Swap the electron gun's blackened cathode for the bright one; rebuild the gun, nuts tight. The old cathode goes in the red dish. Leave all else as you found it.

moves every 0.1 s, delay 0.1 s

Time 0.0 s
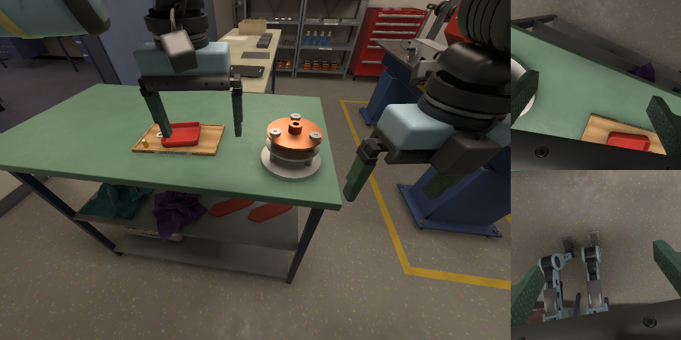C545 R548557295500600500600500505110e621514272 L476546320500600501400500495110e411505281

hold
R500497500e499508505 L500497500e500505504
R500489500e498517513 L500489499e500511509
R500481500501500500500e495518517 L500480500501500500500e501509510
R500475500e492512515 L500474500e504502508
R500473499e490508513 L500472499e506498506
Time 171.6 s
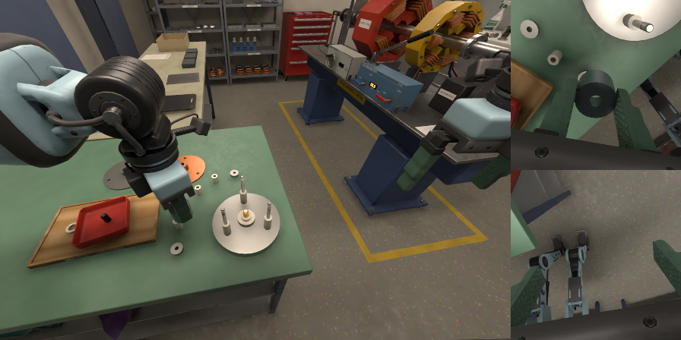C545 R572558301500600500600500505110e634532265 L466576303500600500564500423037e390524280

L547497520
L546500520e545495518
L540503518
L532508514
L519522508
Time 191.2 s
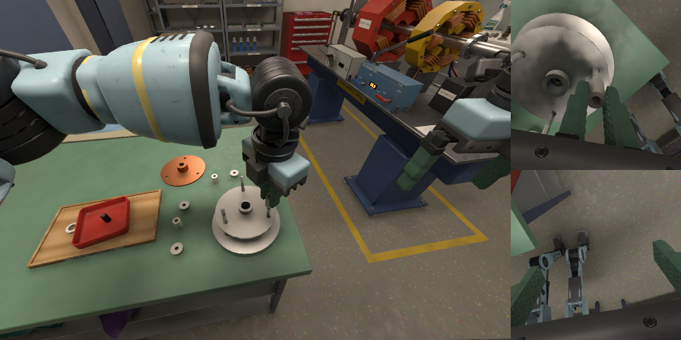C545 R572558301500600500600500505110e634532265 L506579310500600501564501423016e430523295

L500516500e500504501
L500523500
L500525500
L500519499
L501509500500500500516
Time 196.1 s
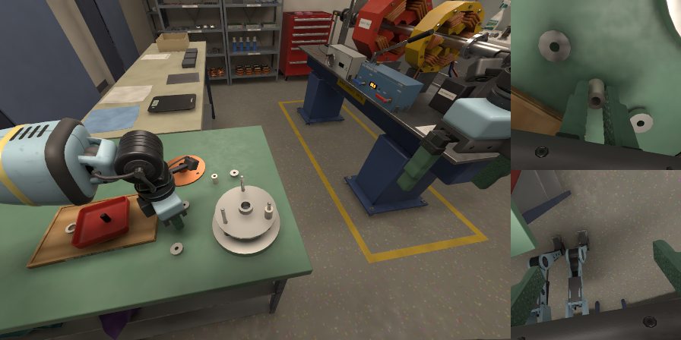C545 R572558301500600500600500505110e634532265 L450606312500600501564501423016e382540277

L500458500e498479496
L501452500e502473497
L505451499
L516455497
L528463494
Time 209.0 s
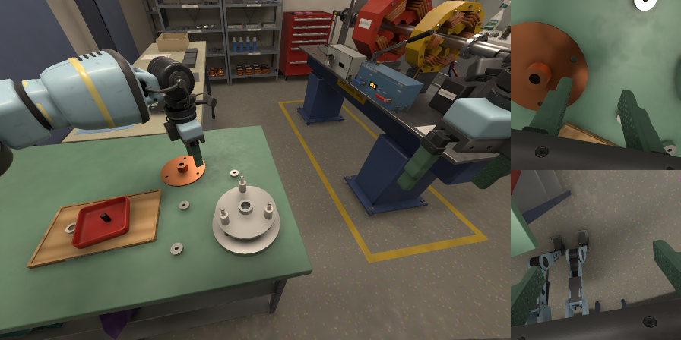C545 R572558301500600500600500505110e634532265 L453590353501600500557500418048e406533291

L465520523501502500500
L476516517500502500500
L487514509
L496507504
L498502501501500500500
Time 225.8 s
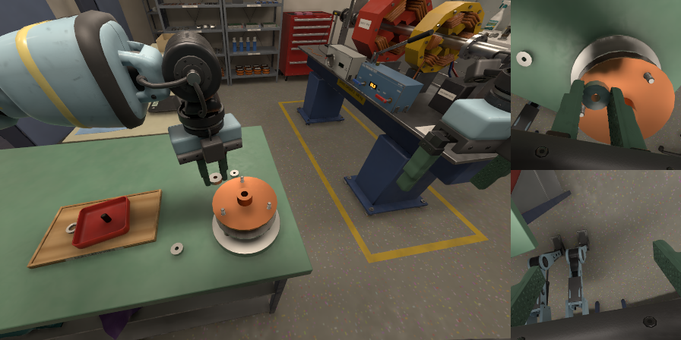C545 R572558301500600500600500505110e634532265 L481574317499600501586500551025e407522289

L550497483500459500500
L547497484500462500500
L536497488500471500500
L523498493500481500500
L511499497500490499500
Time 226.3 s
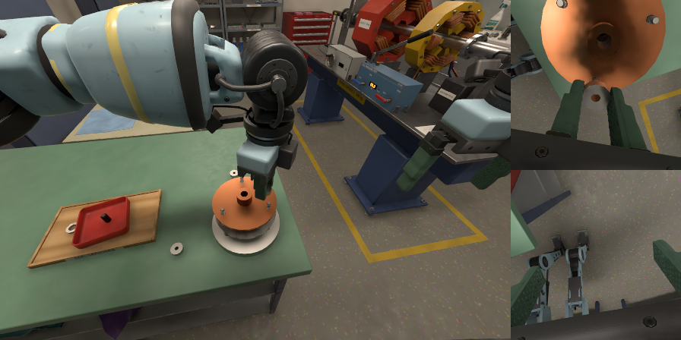C545 R572558301500600500600500505110e634532265 L504572310499600501537500593025e428516293

hold
hold
L500500500
L500501500500499500500
L500505500500494500500
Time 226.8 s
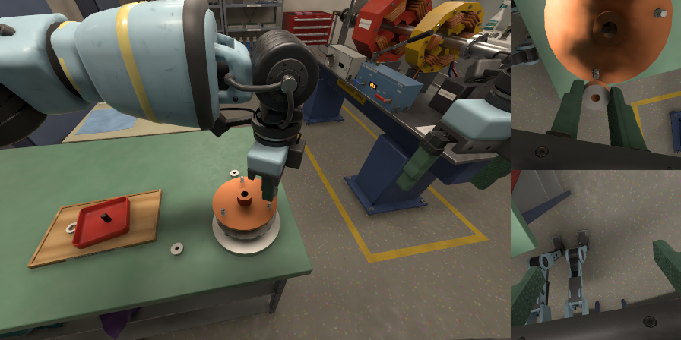C545 R572558301500600500600500505110e634532265 L506572310500600501532499595025e431516293

L500510500500489500500
L500514500500490500500
L500515500500493500500
L499512500
L500509500
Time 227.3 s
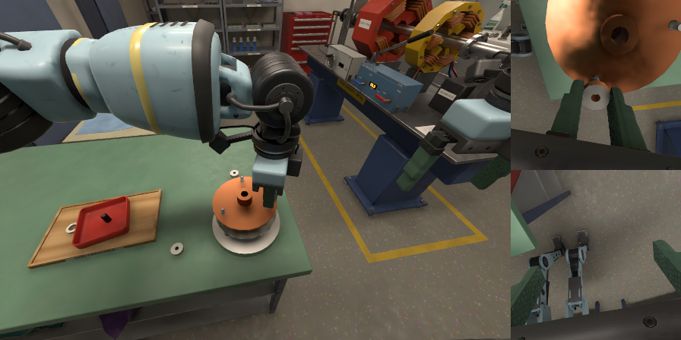C545 R572558301500600500600500505110e634532265 L506578310500600501518499598025e431518294

L500508500
L500508500
L500508500
L500508500e501500500
L500505500
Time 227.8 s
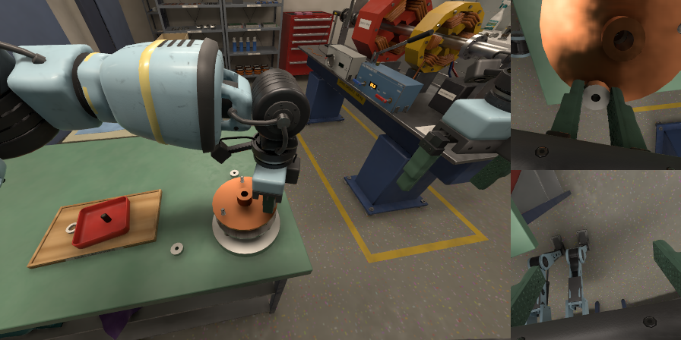C545 R572558301500600500600500505110e634532265 L506583310500600501518499598025e431520295

hold
hold
L500501500500523500500
L500502500500546500500
L500501500500556500500
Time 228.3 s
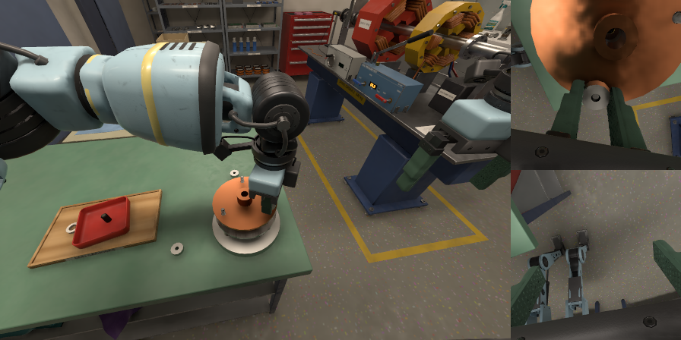C545 R572558301500600500600500505110e634532265 L506583310500600501539499592025e431520295

L500501500500557500500
L500501500500556500500
L500501500500556500500
L500501499500557500500
L500501499500557500500
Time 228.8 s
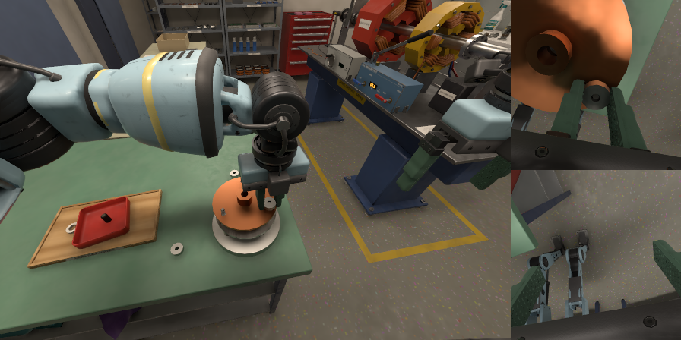C545 R572558301500600500600500505110e634532265 L506583310500600501599500513025e430526296

L500501499500557500500e498506501
L500501499500556500500
L500501500500556500500
L499501500500556500500
L499501500500556500500
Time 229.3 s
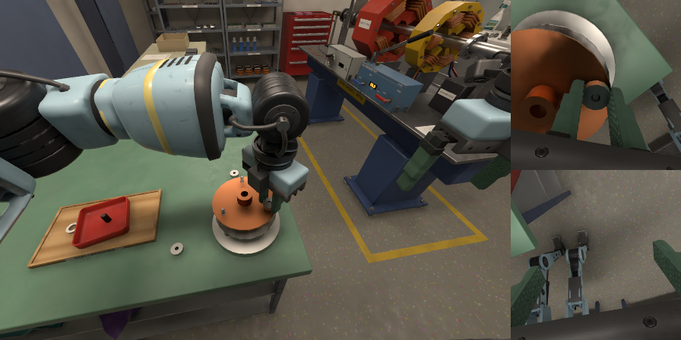C545 R572558301500600500600500505110e634532265 L506583310500600501552501415025e430530297

L499501500500556500500
L499501500500556500500
L499501500500556500500e501505501
L499501500500556500500
L499501500500556500500
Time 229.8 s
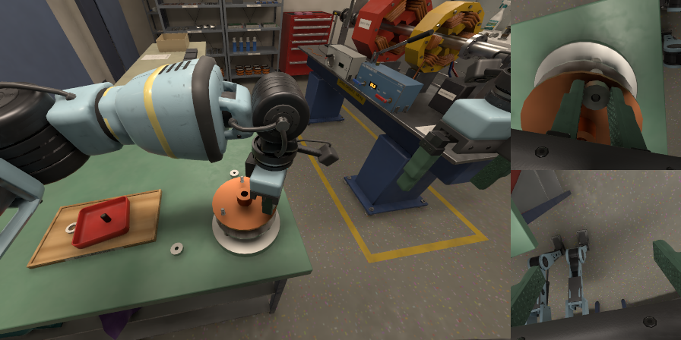C545 R572558301500600500600500505110e634532265 L506583310500600501462501407025e430533297

L499501500500556500500
L499501500500556500500e499502500
L500501501500556500500
L500501501500556500500
L500501501500556500500
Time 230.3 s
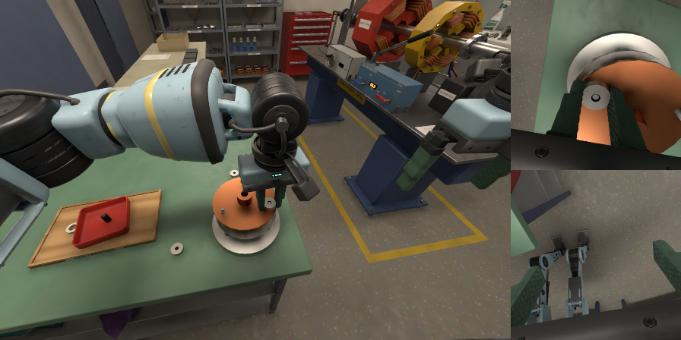C545 R572558301500600500600500505110e634532266 L506583310500600501401500486025e430535298

L500501501500556500500
L500501501500556500500
L500501501500554500500
L500501501500546500500
L500501501500534500510
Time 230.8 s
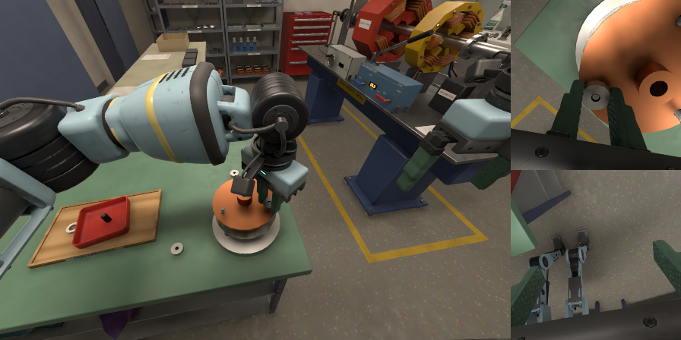C545 R572558301500600500600500505110e634532265 L506584310500600501436499577025e430538298

L500501500500519500500
hold
hold
hold
hold
L501500501500477500500
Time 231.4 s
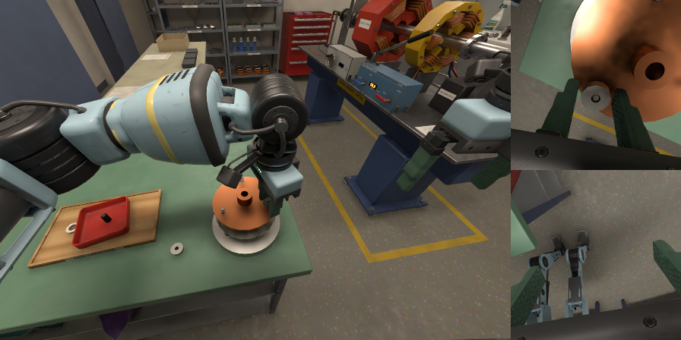C545 R572558301500600500600500505110e634532265 L506584310500600501456499590035e430539298

L501500501500454500500e501495500
L500500500500446500500
L499500500500445500500
L499500500500445500500
L500500500500445500500
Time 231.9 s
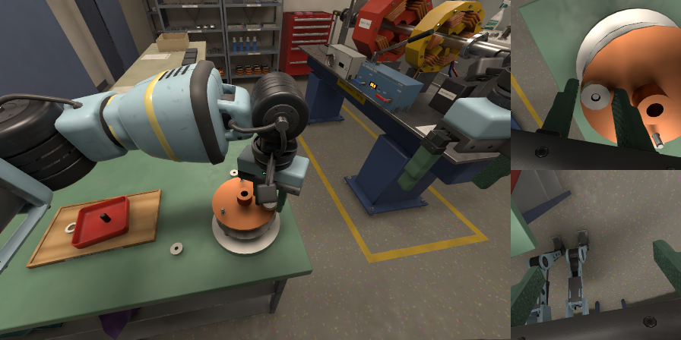C545 R572557301500600500600500505110e634532265 L506583310500600501404499527035e430537298

L500500500500444500500e499493499
L500500500500445500500
L500500500500445500500
L500500500500445500500
L500499500500445500500
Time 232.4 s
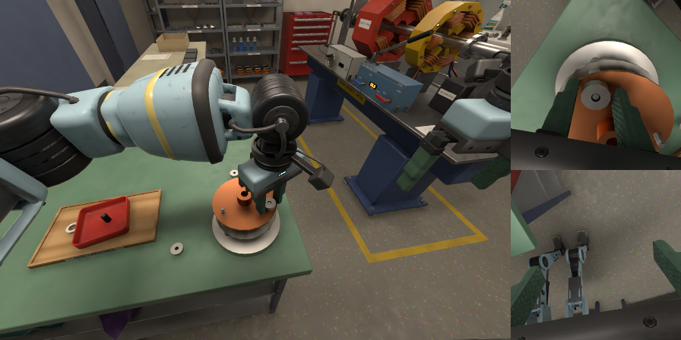C545 R572558301500600500600500505110e634532265 L506584310499600501427500431035e430534298

L500500500500445500500
L500500500500444500500
L500500500500444500500e499494499
L500500500500445500500
L500500500500445500500
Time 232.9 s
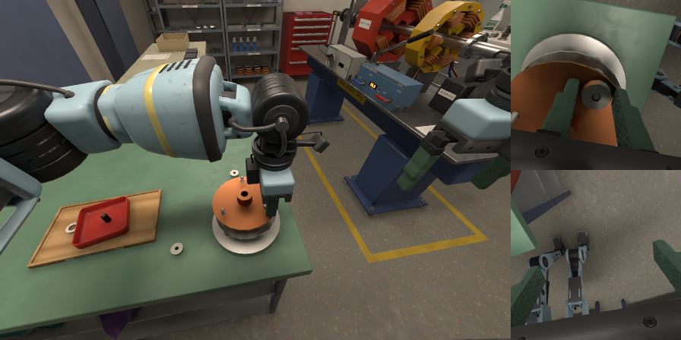C545 R572558301500600500600500505110e634532265 L506584310499600501522501402035e430532297

L500500500500445500500
L500500500500445500500e499490498
L500500500500445500500
L500500500500445500500
L500501499500445500500
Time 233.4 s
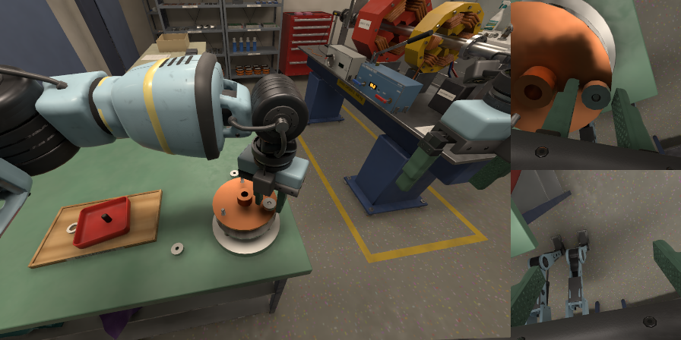C545 R572558302500600500600500505110e634532265 L506584310500600501595500468035e430528297

L500500500500445500500
L500500500500445500500
L500500500500444500500
L500500500500444500500e501489498
L500500500499447500500
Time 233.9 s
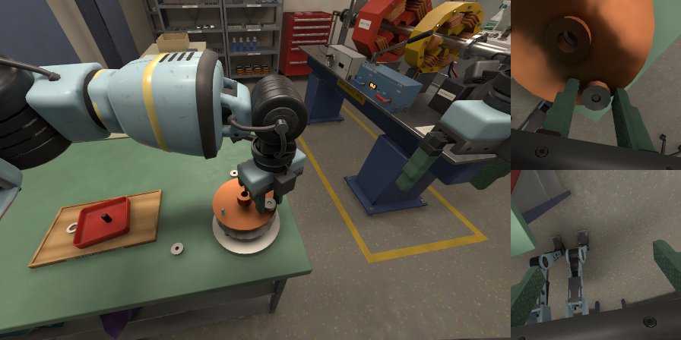C545 R572558302500600500600500505110e634532265 L506584310500600501576499565035e430525296

L500499500500456500500
L500499500500466500500
L500500500500481500500
hold
hold
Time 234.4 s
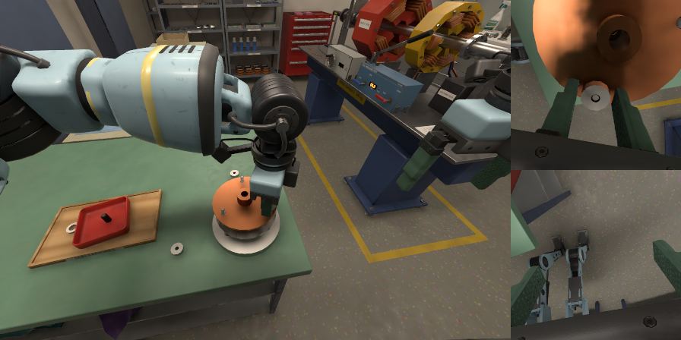C545 R572558301500600500600500505110e634532265 L506584310500600501524499597035e431521295

L500500500500500500465
hold
hold
hold
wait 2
L500500500500524500500
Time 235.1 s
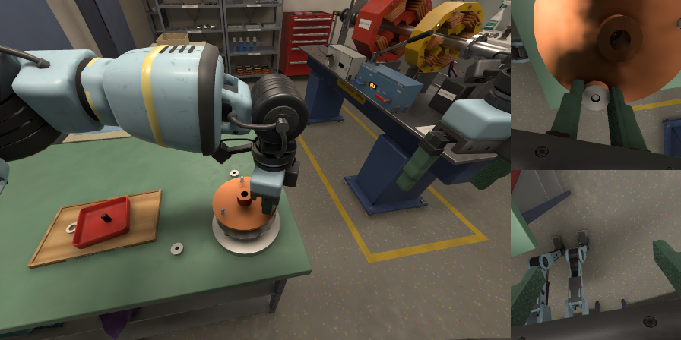C545 R572558301500600500600500505110e634532265 L506584310500600501524499597025e431521295

L500500500500547500500
L500500500500555500500
L500500500500556500500
L500500500500556500500
L500500500500556500500
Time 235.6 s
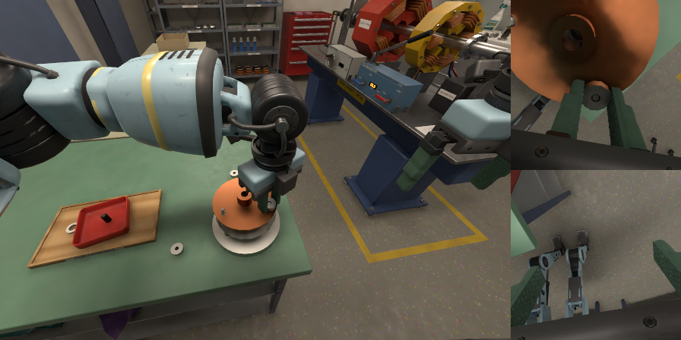C545 R572558301500600500600500505110e634532265 L506584310500600501584500554025e430525296

L500500499500556500500e500505501
L500500499500556500500
L500500499500556500500
L500500500500556500500
L500500500500556500500
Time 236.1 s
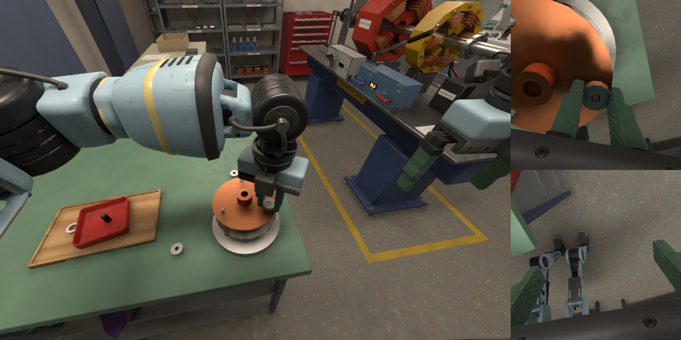C545 R572558301500600500600500505110e634532265 L506584310500600501589501455025e430529297

L500500500500556499500
L499500500500556499500
L499500500500556500500e498502500
L499500500500556500500
L499500500500556500500
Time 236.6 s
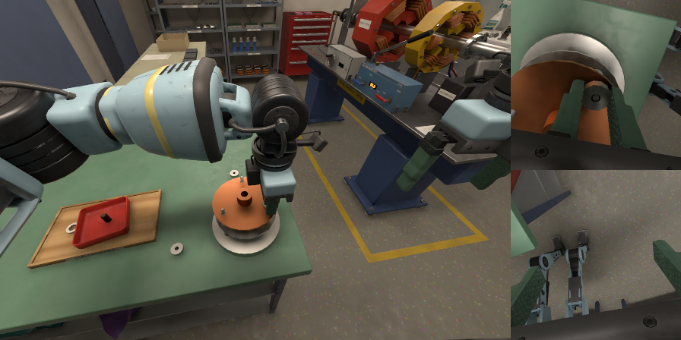C545 R572558301500600500600500505110e634532265 L506584310500600501506501400025e430533297

L499500500500556500500
L499500500500556500500
L499500500500556500500
L500500501500556500500
L500500501500556500500
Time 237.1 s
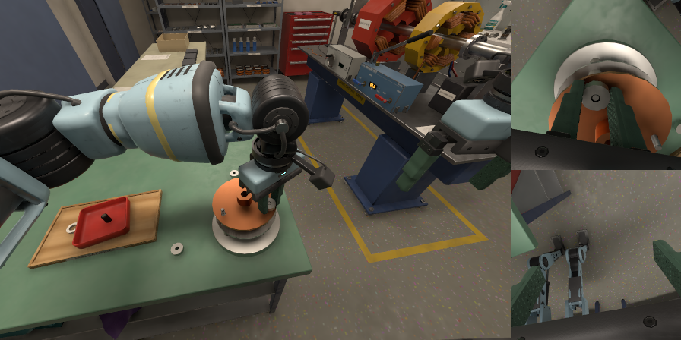C545 R572558301500600500600500505110e634532265 L506584310499600501411500454025e430536298

L500500501500555499500
L500500501500556499500
L500500501500556500500e499500500
L500500501500556500500
L500500501500554499500
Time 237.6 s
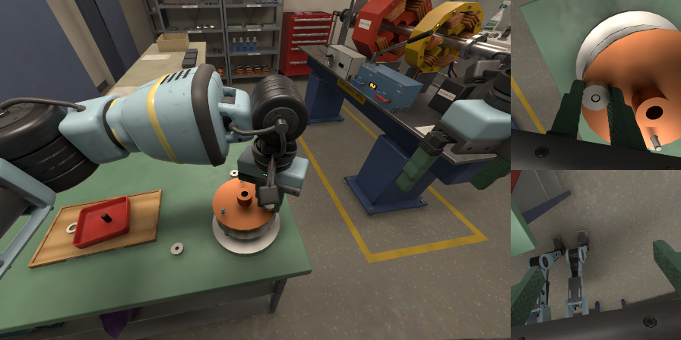C545 R572558301500600500600500505110e634532265 L506584310499600501415499552025e430537298

L500500501500546499500
L500500501500534500510
L501500501500519500500
hold
hold
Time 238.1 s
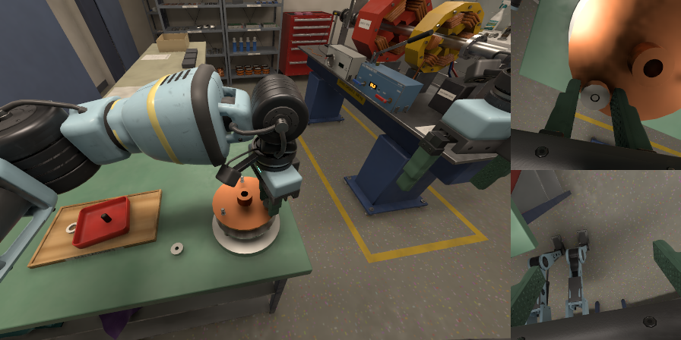C545 R572558301500600500600500505110e634532265 L506584310499600501461499592035e431539298

L500500499
hold
hold
hold
L500500500500478500500
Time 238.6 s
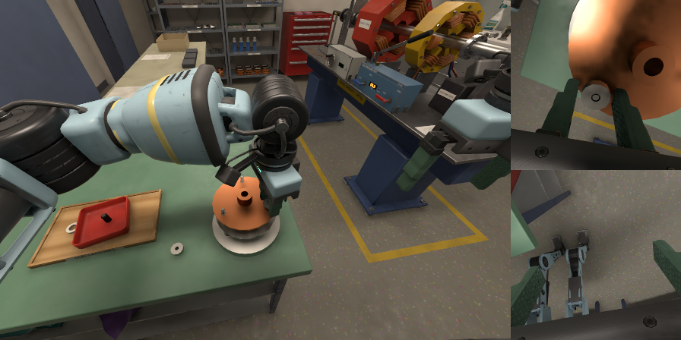C545 R572558301500600500600500505110e634532265 L506584310500600501462499592035e431539298

L500500500500455500500
L500500500500446500500
L500500500500445500500
L500500500500445500500e500495500
L500500500500445500500
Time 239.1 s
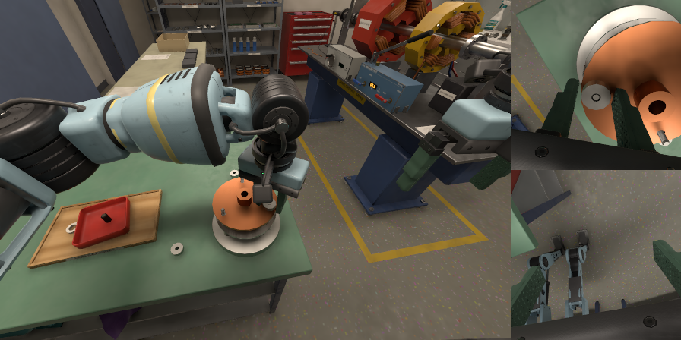C545 R572558301500600500600500505110e634532265 L506584310500600501406500534035e430538298

L500500500500445500500
L500499500500445500500
L500500500500445500500
L500500500500445500500e499493499
L500500500500445500500
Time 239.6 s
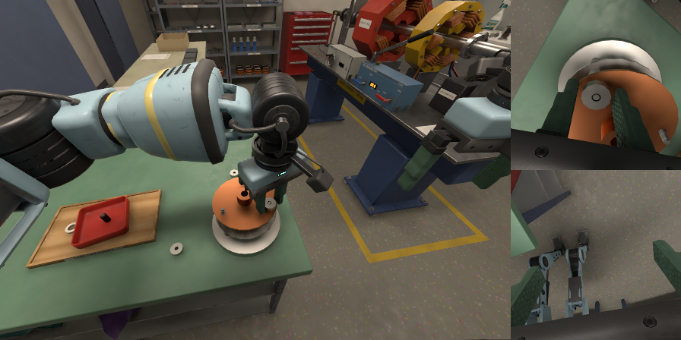C545 R572557301500600500600500505110e634532265 L506583310500600501422500437035e430535298

L500500500500445500500
L500500500500445500500
L500500500500445500500
L500500500500445500500
L500500500500445500500
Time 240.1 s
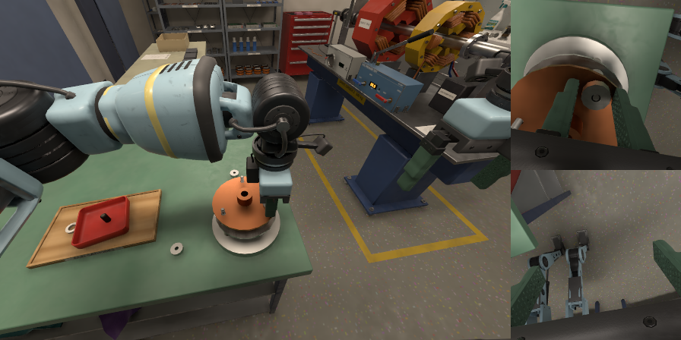C545 R572558301500600500600500505110e634532265 L506584310500600501513501401035e430532297

L500500500500445500500e498491498
L500500500500445500500
L500500500500445500500
L500501500500445500500
L500500500500445500500
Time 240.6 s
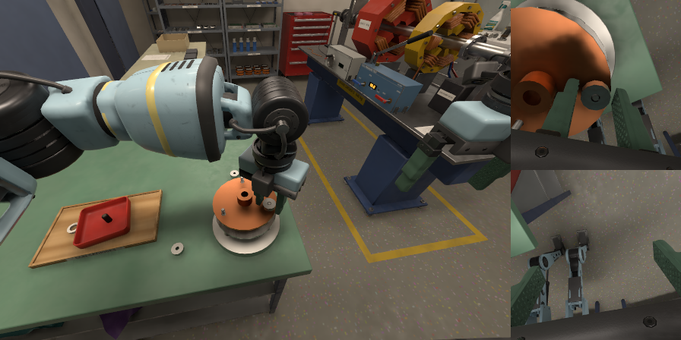C545 R572559302500600500600500505110e634532265 L506585310500600501592500460035e430530297

L499500500500445500500
L499500500500445500500e499490498
L500500500500445500500
L500500500500445500500
L501499500500447500500
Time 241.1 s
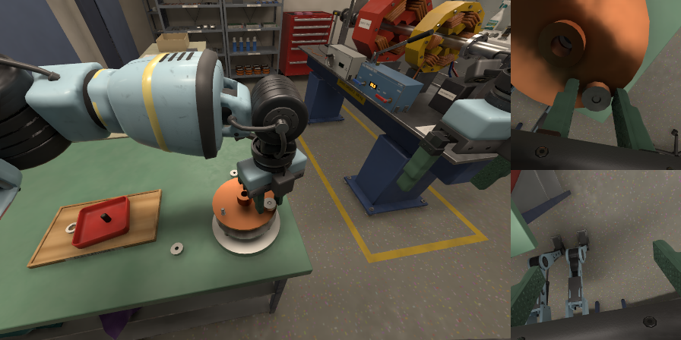C545 R572558301500600500600500505110e634532265 L506584310500600501582499557035e430525296

L500500500499456500500
L500500500499467500500
L500500500500481500500
hold
hold
